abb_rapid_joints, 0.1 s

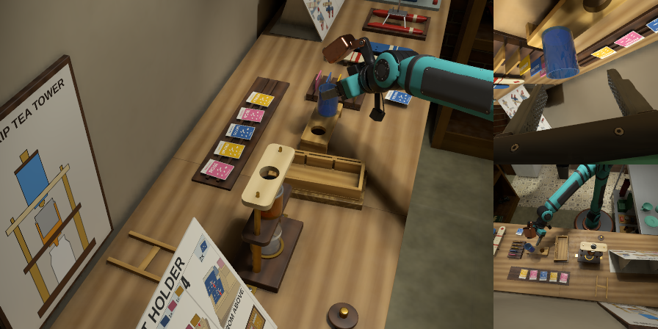R joints 0 -1 110 14 23 -18, 797 26 151, 75 10 -65, -13 99 0, 76. Base. Camera -120 723 918, 67 -32 -67, -43 -90 0
MoveAbsJ [-0.4,-1.2,110.1,14.1,22.6,-17.6], vmax, fine, tool0;
g_MoveTo 75.7;
Set_base [0.0,0.0,0.0];

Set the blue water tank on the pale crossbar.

MoveAbsJ [1.8,0.4,110.2,21.2,20.6,-25.9], vmax, fine, tool0;
Set_base [0.0,0.1,0.0];
